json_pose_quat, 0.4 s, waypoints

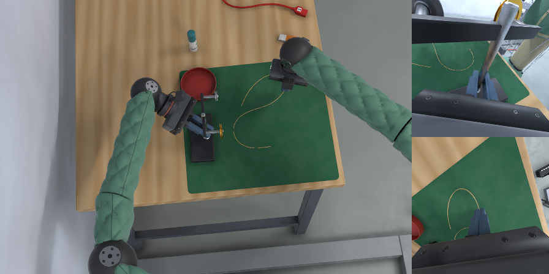R 993 188 50, 2 7 -100, -23 -97 -8, 0. L 856 422 64, -41 -79 -45, -89 46 0, 12. Camera 208 339 1688, 36 5 -93, -2 -100 -6
{"right": {"position": [0.993, 0.188, 0.050], "rotation": [0.038, -0.993, 0.115, -0.007], "gripper": 0.000}, "left": {"position": [0.856, 0.422, 0.064], "rotation": [0.446, 0.445, -0.728, 0.272], "gripper": 0.012}}

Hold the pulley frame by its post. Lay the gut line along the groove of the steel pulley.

{"right": {"position": [0.986, 0.278, 0.165], "rotation": [0.191, -0.979, -0.071, -0.021], "gripper": 0.003}, "left": {"position": [0.855, 0.422, 0.064], "rotation": [0.446, 0.445, -0.727, 0.271], "gripper": 0.000}}
